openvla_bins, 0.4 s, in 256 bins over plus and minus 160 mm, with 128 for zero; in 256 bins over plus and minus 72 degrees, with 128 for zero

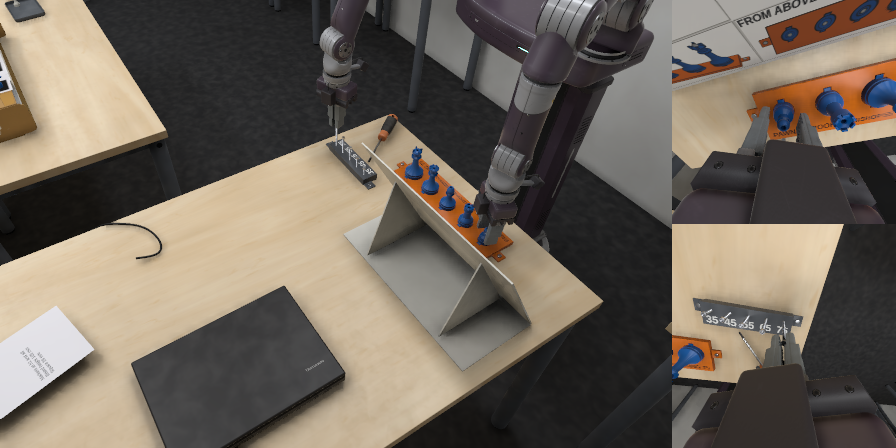R 2 -273 1369, 0 66 75, -80 -46 40, 8. L 350 17 1191, 0 66 75, -13 -74 66, 40. Base. Camera 942, 0 -67 -75

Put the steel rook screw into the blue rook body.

150 86 113 128 128 128 0 103 85 114 128 128 128 109 128 128 128
